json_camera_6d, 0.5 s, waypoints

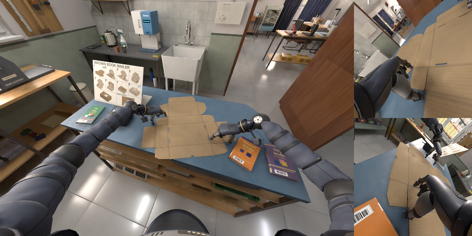R 243 128 670, -13 67 73, -96 -26 6, 57, tips 15 -2 124, 15 96 125, 6 44 75, -10 40 66, -22 39 59. L -115 10 779, 17 59 79, -77 58 -26, 57, tips 15 2 124, 15 -96 125, 6 -44 74, -10 -40 66, -21 -39 60. Base. Head 0 46. Camera 590, 0 -70 -72
{"right": {"position": [0.243, 0.128, 0.670], "rotation": [-0.227, 0.699, -0.678, -0.965, -0.257, 0.058], "gripper": 0.057, "thumb": [0.015, -0.002, 0.124], "index": [0.015, 0.096, 0.125], "middle": [0.006, 0.044, 0.075], "ring": [-0.010, 0.040, 0.066], "little": [-0.022, 0.039, 0.059]}, "left": {"position": [-0.115, 0.010, 0.779], "rotation": [0.612, 0.565, -0.554, -0.773, 0.577, -0.265], "gripper": 0.057, "thumb": [0.015, 0.002, 0.124], "index": [0.015, -0.096, 0.125], "middle": [0.006, -0.044, 0.074], "ring": [-0.010, -0.040, 0.066], "little": [-0.021, -0.039, 0.060]}, "base": [0.000, 0.000, 0.000], "head": [-0.001, 0.800]}

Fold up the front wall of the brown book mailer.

{"right": {"position": [0.240, 0.116, 0.684], "rotation": [-0.257, 0.693, -0.674, -0.957, -0.280, 0.077], "gripper": 0.057, "thumb": [0.015, -0.002, 0.124], "index": [0.015, 0.096, 0.126], "middle": [0.006, 0.044, 0.075], "ring": [-0.010, 0.040, 0.066], "little": [-0.021, 0.039, 0.059]}, "left": {"position": [-0.104, 0.027, 0.766], "rotation": [0.558, 0.599, -0.575, -0.816, 0.522, -0.248], "gripper": 0.057, "thumb": [0.015, 0.002, 0.124], "index": [0.016, -0.096, 0.126], "middle": [0.006, -0.044, 0.074], "ring": [-0.010, -0.040, 0.066], "little": [-0.021, -0.039, 0.060]}, "base": [0.000, 0.000, 0.000], "head": [-0.002, 0.800]}
